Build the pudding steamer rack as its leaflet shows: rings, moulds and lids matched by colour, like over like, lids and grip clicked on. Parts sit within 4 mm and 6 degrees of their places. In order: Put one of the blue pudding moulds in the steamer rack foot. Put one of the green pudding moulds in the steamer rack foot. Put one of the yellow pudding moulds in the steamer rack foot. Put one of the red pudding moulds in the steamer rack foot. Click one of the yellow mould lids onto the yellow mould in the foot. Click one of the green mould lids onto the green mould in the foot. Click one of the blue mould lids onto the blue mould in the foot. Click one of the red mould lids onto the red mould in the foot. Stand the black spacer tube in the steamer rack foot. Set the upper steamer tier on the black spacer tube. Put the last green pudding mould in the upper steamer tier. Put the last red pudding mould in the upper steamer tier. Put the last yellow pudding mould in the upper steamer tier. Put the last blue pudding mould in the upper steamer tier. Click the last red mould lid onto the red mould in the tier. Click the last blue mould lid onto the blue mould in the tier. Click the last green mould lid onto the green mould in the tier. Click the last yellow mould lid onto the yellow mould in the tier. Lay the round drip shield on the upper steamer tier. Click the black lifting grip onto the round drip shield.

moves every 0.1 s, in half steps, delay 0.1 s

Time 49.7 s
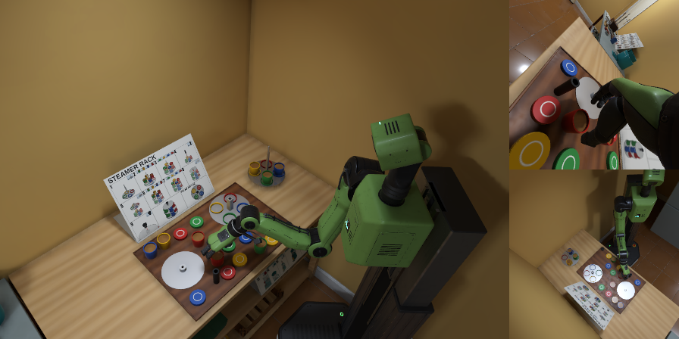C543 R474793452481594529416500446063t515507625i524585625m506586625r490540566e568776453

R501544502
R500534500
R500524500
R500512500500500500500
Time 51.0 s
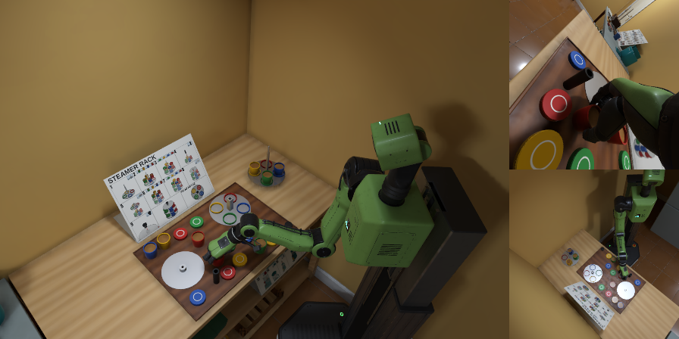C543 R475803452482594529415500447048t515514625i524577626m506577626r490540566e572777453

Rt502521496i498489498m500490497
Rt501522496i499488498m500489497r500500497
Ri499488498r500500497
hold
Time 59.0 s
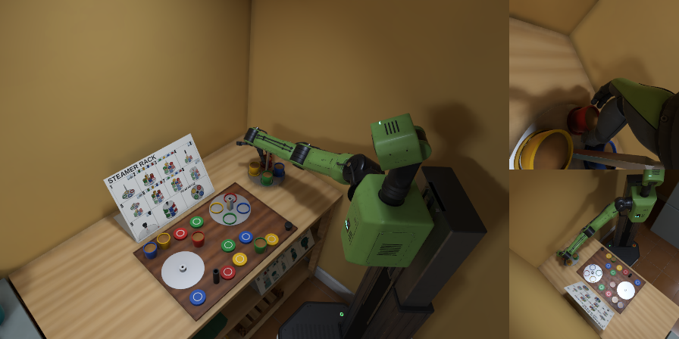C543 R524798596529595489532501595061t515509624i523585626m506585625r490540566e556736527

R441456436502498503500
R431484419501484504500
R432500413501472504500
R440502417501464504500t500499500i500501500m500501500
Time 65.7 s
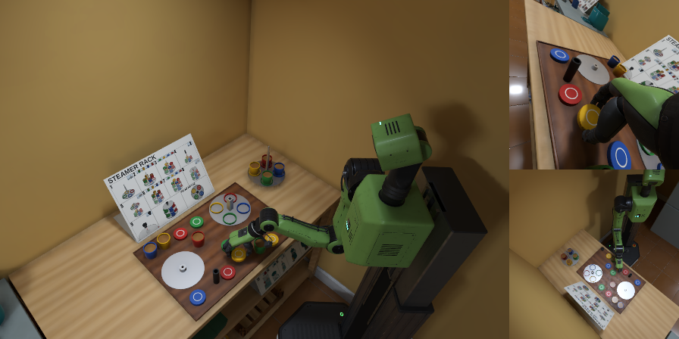C543 R494802457500600500400500499052t515513624i524580625m506580625r490542557e588780460

R445450567500528500500r500501499
R452462557500524500500
R469474540500516500500
R485486521500508500500
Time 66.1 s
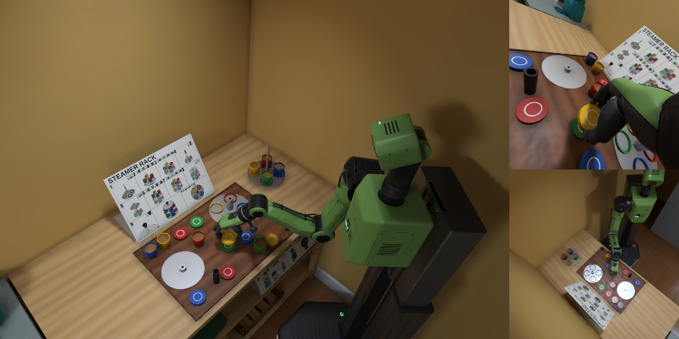C543 R484793469500600500401500516052t515512624i524580625m506580625r490543556e574778470

hold
hold
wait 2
R500500500500500500500
B500500491
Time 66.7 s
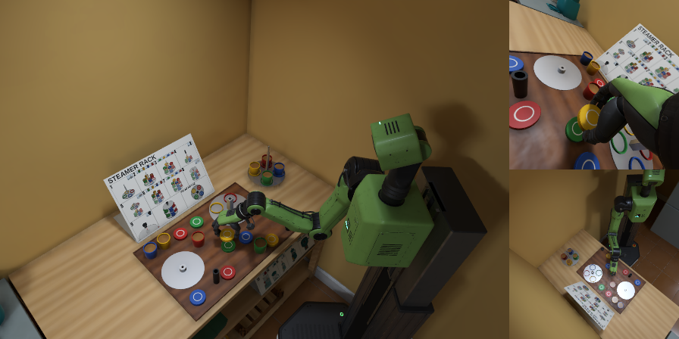C543 R483792471500600500402500518052t515512624i524580625m506580625r490543556e572777472

B500500474
R501500502 B500500455
R502498503 B500500442
B500500434
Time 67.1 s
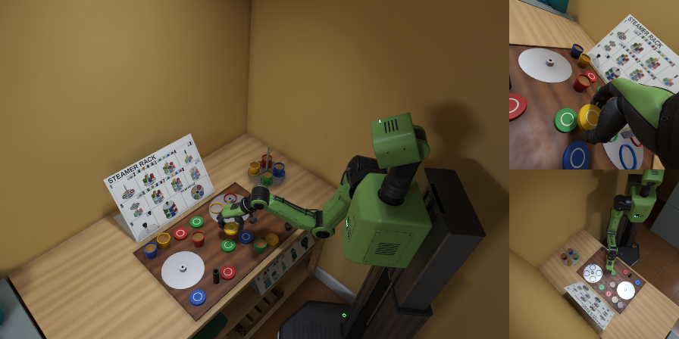C543 R488792482500600500404500527052t515512624i524580625m506580625r490543556e575777475

R501500502t502519498 B500500433
R500500500 B500500439
R500500500500500500500 B500500450
B500500466
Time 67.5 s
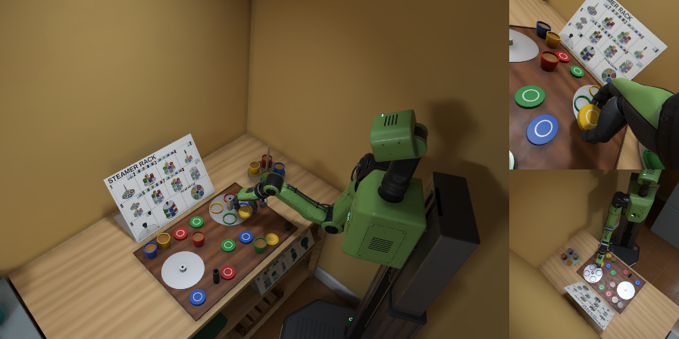C543 R502792503500600500410500545052t515512624i524580625m506580625r490543556e587777480

R499500498 B500500484
R498500497
hold
hold
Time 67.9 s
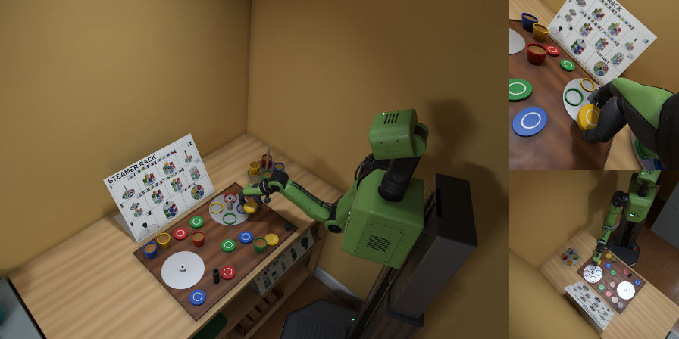C543 R505792508500600500413500548052t515512624i524580625m506580625r490543556e590777482

hold
hold
R496500515500506500500
R491500536500514500500
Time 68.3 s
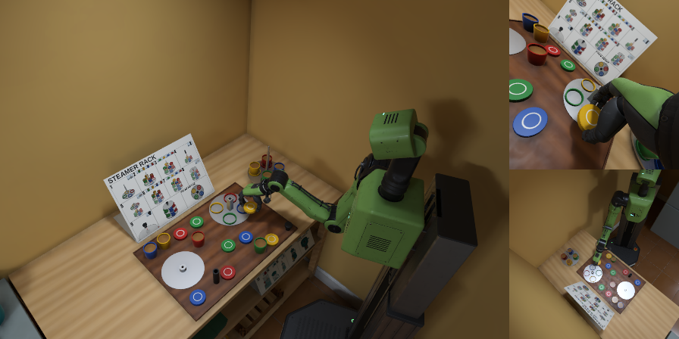C543 R505792508500600500413500549052t515512625i524580625m506580625r490543556e590777481

R487500564500522500500
R487500584500528500500
R487500598500532500500
R492500605500536500500
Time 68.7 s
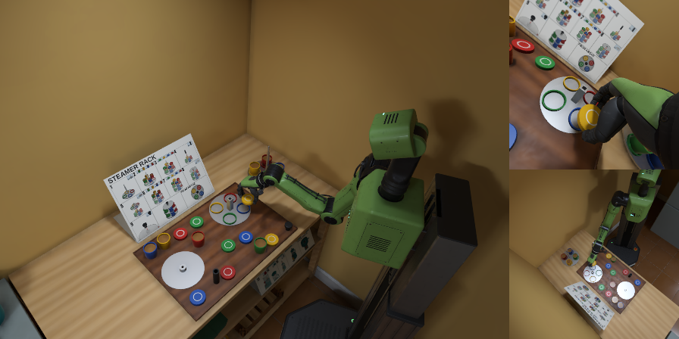C543 R502792522500600500422500563052t515512625i524580625m506580625r490543556e588774490

R499498607501536502500
R504498608501536502500
R510498609502536499500
R513498607502534499500
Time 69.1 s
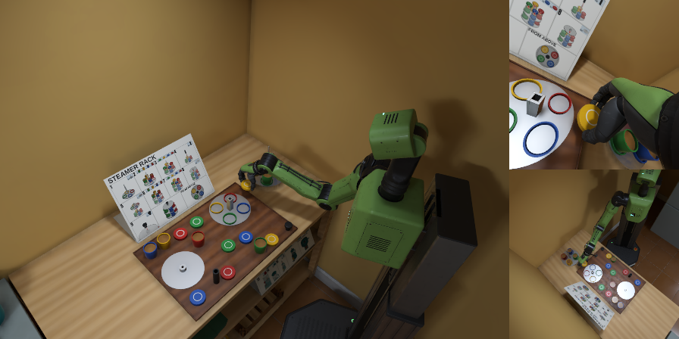C543 R501792544500600499441500581052t515512625i524580625m506580625r490543556e584768503

R519498608503534500500
R523498607501534502500
R527498602500532500500
R528498593500530500500
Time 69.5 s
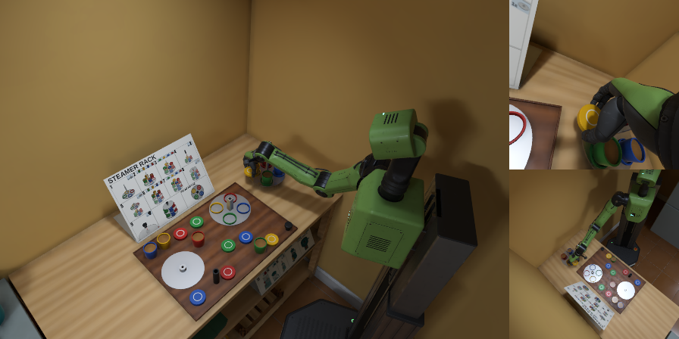C543 R505792566500600499463500593052t515512625i524580625m506580625r490543556e581761513

R526498573502522499500
R520498548503514500500
R512498523
hold
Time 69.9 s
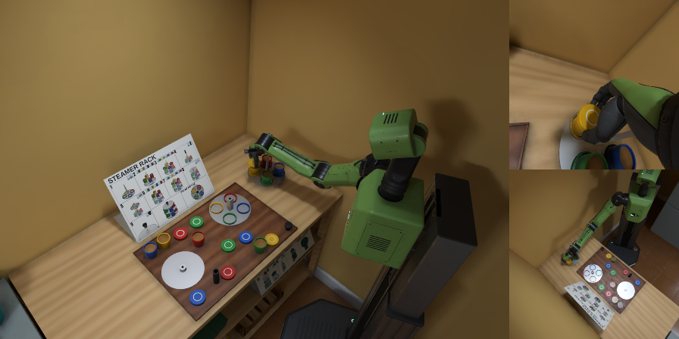C543 R509792580500600500477500597052t515512625i524580625m506580625r490543556e579755520

R503498500
hold
hold
hold
hold
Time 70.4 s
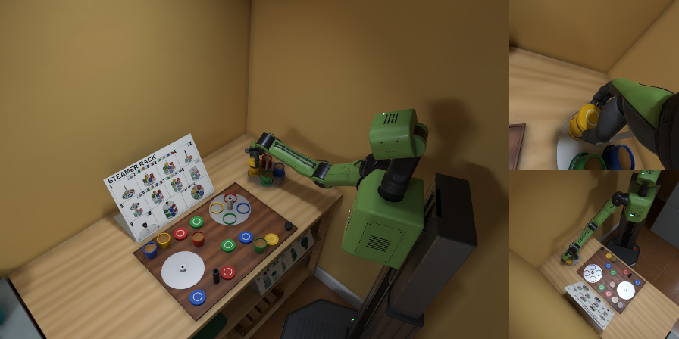C543 R509792580500600500477500597052t515512625i524580625m506580625r490543556e580755520

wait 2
R500500500t500519497
hold
R500500500
R500500500
hold
R500502500t502523496i499488499m500489498r500500501
R500514500t503538490i498481496m500482495
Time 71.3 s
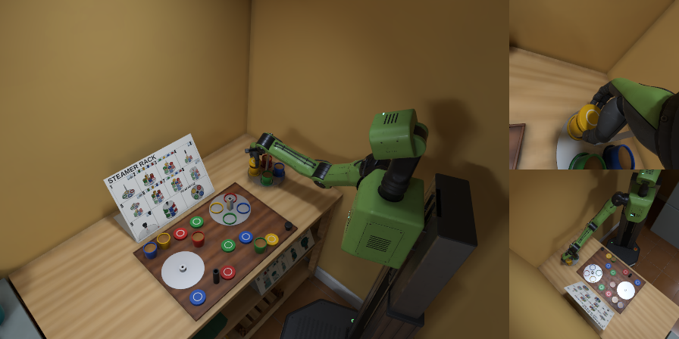C543 R509792580500600500477500597052t514513624i524580625m506580625r490543556e580755520

R501526502500498500500t505547484i498476494m500478493
R500530500500496500500m499477493
R500526500500496500500t505547484i497475495m499476493
R499516498t505547483i497475494r500500499
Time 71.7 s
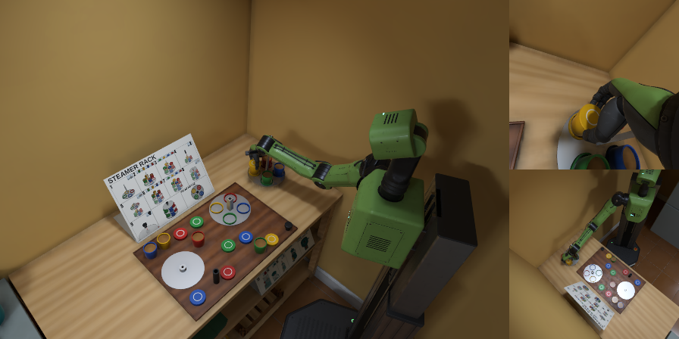C543 R510797581500600500475500597051t515514624i525579625m507580625r490543556e580755519

hold
hold
hold
hold
R500510500
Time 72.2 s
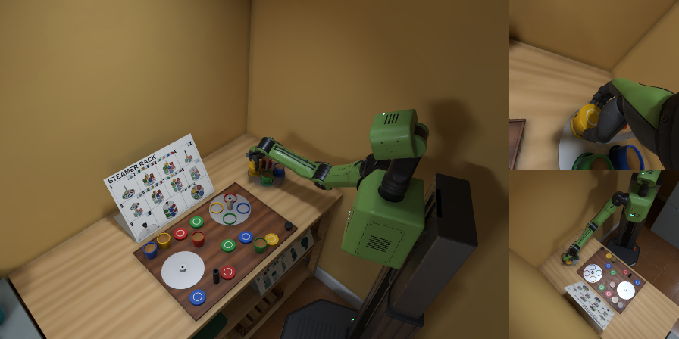C543 R509798580500600500475500597050t515514624i525579625m506580625r490543556e580756519

R500516500500498500500
R502522499
R502528499499498498500
hold
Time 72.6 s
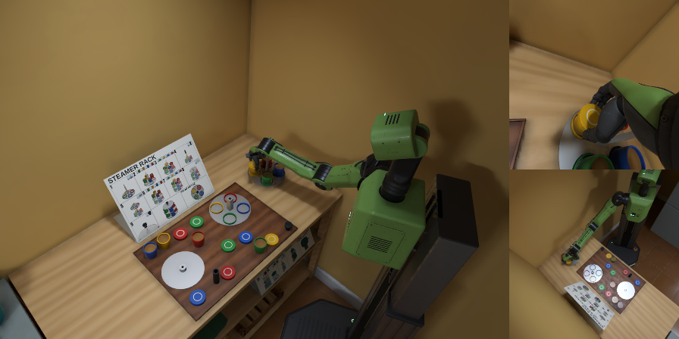C543 R509798581499600501474499596050t514514624i524579625m506580625r490543556e580756519

R503526500
hold
hold
R503530500499498498500
R503534500
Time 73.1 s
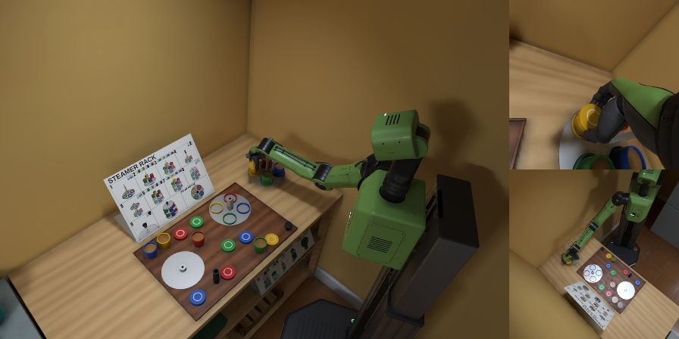C543 R509799581499600501473499596050t514513624i524579625m506579625r490543556e580756519

R503534500
hold
hold
hold
R504518499
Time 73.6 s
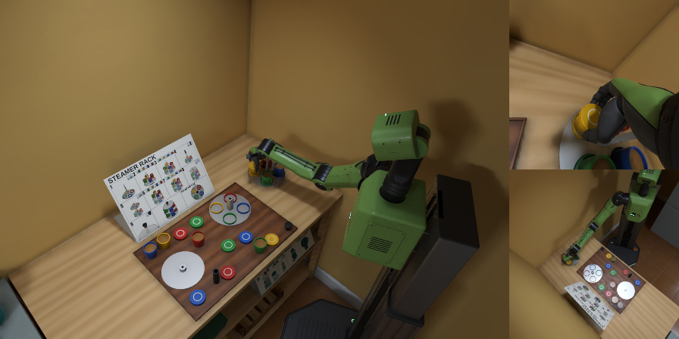C543 R509800581499600501472498596050t514513624i525578625m505579625r490543556e580756519

R504506499498502497500
R503490500498506497500
R503472500499506498500
R503462500500506500500
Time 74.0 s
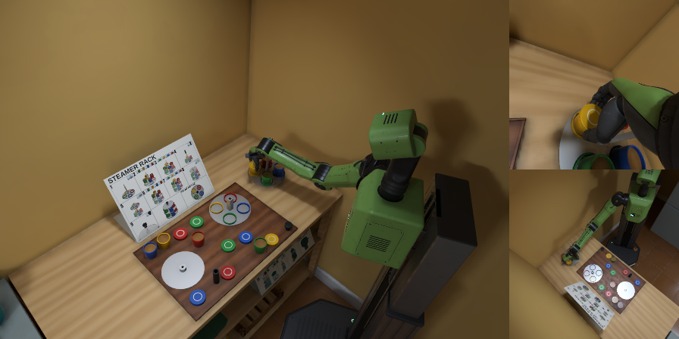C543 R509798581500600500475500597050t514514624i525578625m506579625r490543556e580756519

R502464499
R500480500500502500500
R500492500
R500498500
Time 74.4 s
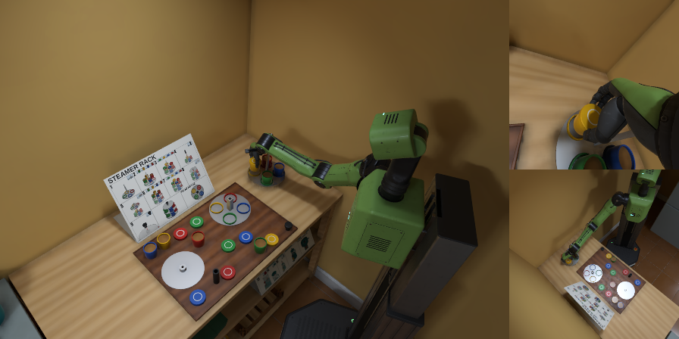C543 R510793581500600500477500597050t514514624i525578625m506579625r490543556e580755520

hold
hold
R499498498
hold
hold
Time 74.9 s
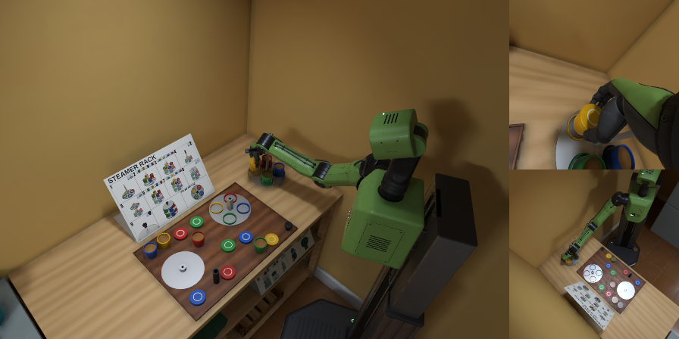C543 R510792581500600500477500597050t514514624i525578625m506579625r490543556e580755520

hold
R499506498500496500500
R499514498502494499500
R500522497502490499500
R500526497503490498500
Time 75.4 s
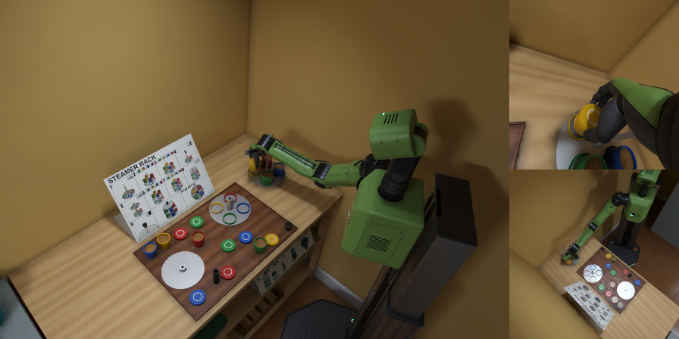C543 R509794581501600501474499597050t514514624i525578625m506579625r490543556e580755520

R500524497502492499500
R499520498t504537491i497482497m500482495
R499512498t501513499i499494500m500494499
Rt500499500i500501500m500501500
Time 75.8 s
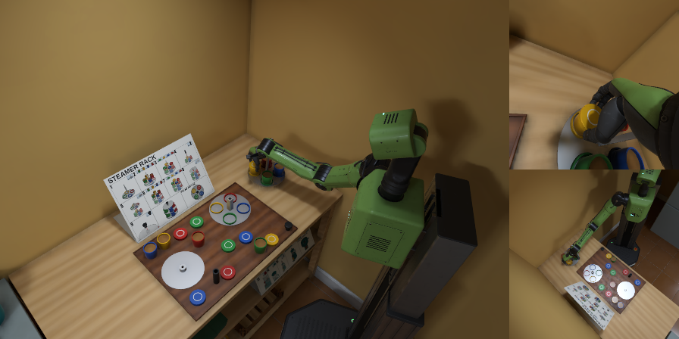C543 R509799580501600502470498595051t514513624i525579625m505579625r490543556e581756519

Rt500498500i500502500m500502500
Rt500498500i500503500m500503500
Rt500497500i500504500m500504500
Rt501490499i500510500m500510500r500498504
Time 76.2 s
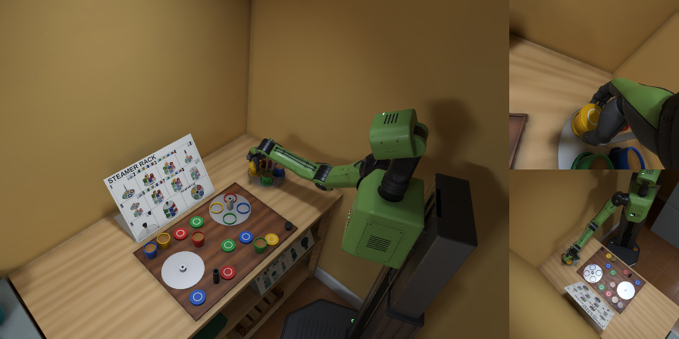C543 R509799580501600502470499595057t513510624i525582625m505583625r490543556e581756519

Rt501494500i499507500m501507500r500497506
Rt501497500i499502500m501502500r500498508
Rt501502500
Rm500498500r500500504
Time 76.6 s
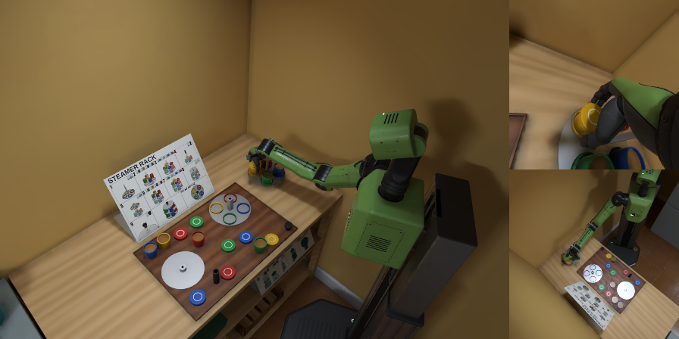C543 R509800580501600502470499595070t514504624i524588625m506589625r490540563e581756519

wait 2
Rr500500501
hold
R500496500
R497482500
R491468494
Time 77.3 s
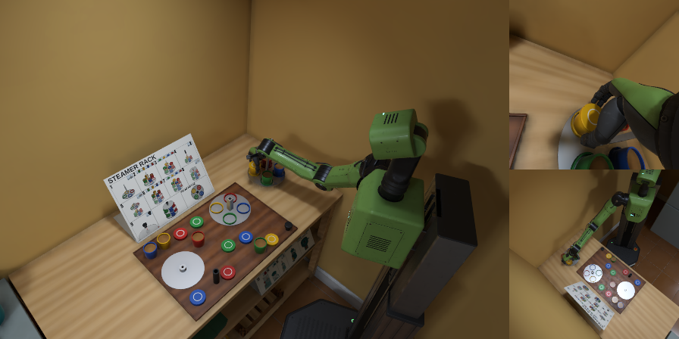C543 R509799580501600502470499595067t515506624i524588625m506588625r490540566e581756519

R465466476500488500500
R438476456500476500500
R423486442500468500500
R417494434500464500500i500501500
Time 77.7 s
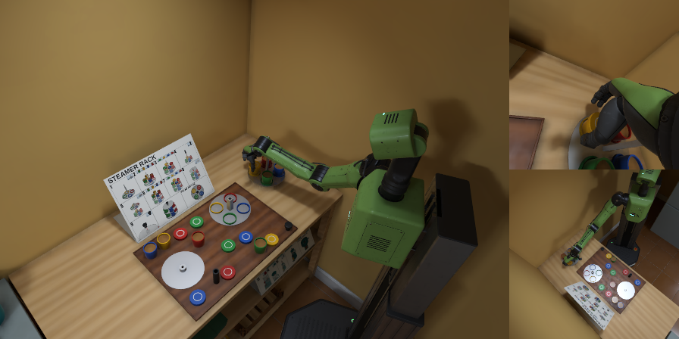C543 R501793574501600502459499591067t515506624i524588625m506588625r490540566e577756517

R416496428500462500500
R415496423498464501500
R420498420498466501500
R422496416500466500500
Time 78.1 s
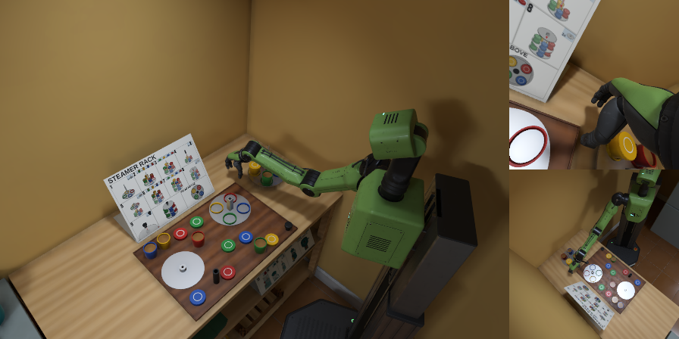C543 R484792559500600501437499577067t515506624i524588625m506588625r490540566e567756510

R427496412500466500500
R430496410500466500500
R433496408498468501500
R436498405498468501500
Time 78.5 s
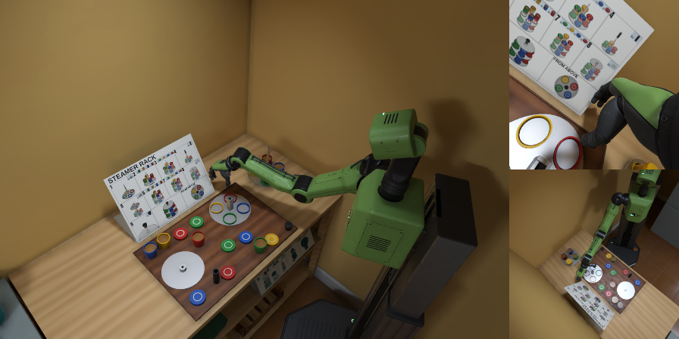C543 R469791541500600501419499559067t515506624i524588625m506588625r490540566e557755500

R439498403498468501500
R443496401500468500500
R446496398500468500500
R450498398497470500500t500499500m500501500
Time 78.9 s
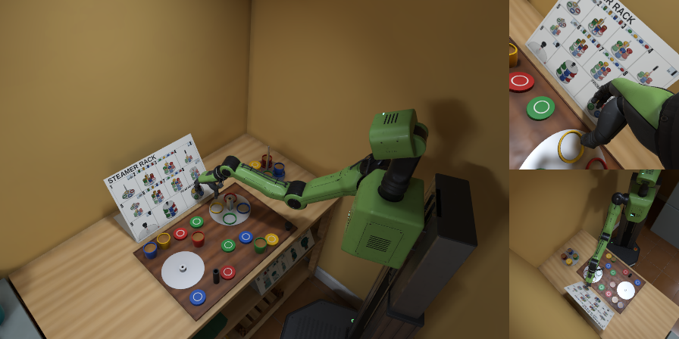C543 R457791520500600501408499539067t515506624i524588625m506588625r490540566e549753490

R457504400497472500500
R463508408498474501500
R478524439500484500500
R491534474500494500500
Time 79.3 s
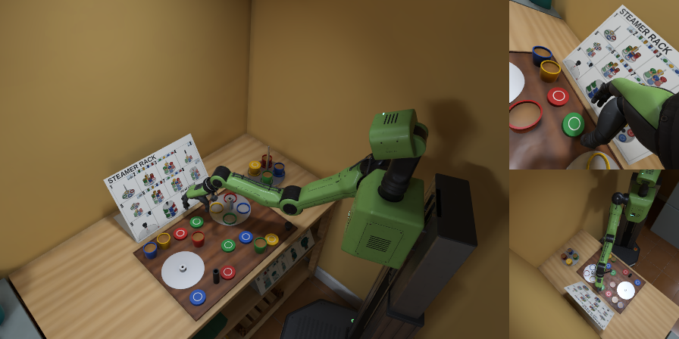C543 R448792501500600500402500520069t515505624i524588625m506589625r490540566e543751481

R500526493
hold
hold
hold
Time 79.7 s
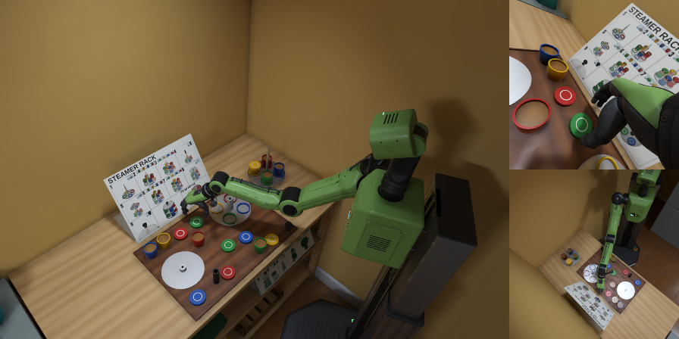C543 R448796499500600500402500519069t515505624i524588625m506589625r490540566e543751479

R500500500500500500500
hold
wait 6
R500518503
R500538503500502500500
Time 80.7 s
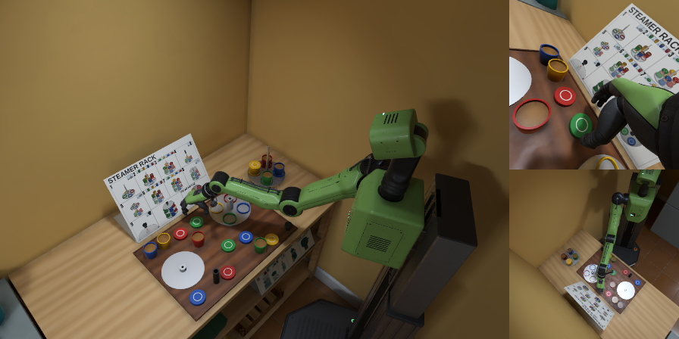C543 R448796499500600500402500519069t515505624i524588625m506589625r490540566e543751479

R500554503
R500556500
R500546500
R500530500
